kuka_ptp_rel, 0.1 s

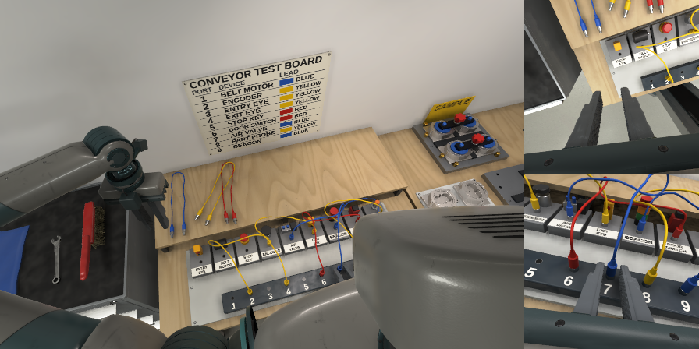R joints 7 37 -105 125 -62 -95 95, 256 -121 916, 86 8 -50, 9 -100 0, 24. L joints 117 65 -121 126 102 -85 47, 427 361 1209, -16 3 -99, -17 -99 0, 30. Torso joints 935. Base. Camera 78 122 1861, 54 -7 -84, -23 -97 -6

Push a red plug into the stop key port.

R: PTP_REL {A1 0.46, A2 1.01, A3 -2.13, A4 2.12, A5 -3.13, A6 -0.43, A7 -1.50}
L: PTP_REL {A1 0.06, A2 -0.01, A3 0.03, A4 0.02, A5 0.06, A6 -0.05, A7 0.03}
